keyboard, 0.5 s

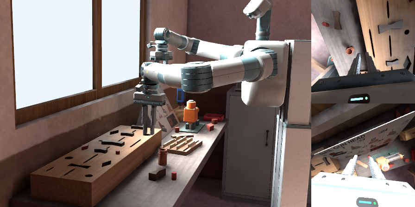R 35 238 2138, 0 100 0, 74 0 67, 47. L -21 394 1597, -1 100 0, -93 -1 36, 21. Base. Camera 528, 0 17 99, 100 -2 0

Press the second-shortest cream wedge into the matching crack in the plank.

L> d60 f45 w89 e2
